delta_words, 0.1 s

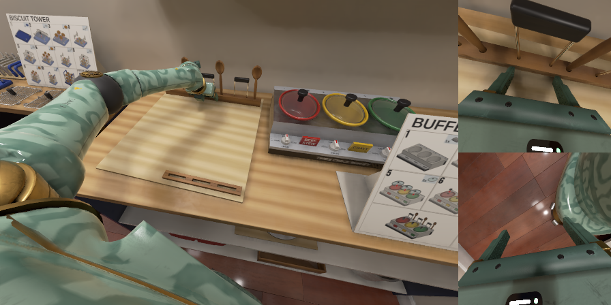R 276 901 -245, -13 97 -22, -87 0 49, 110. L -102 426 699, 16 77 62, 97 0 -24, 78. Base. Head 30 50. Camera 1308, 0 77 64, 100 0 0

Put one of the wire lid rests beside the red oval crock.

R right 0 L right 1 down 1 away 8 tipaway 0 B500500500
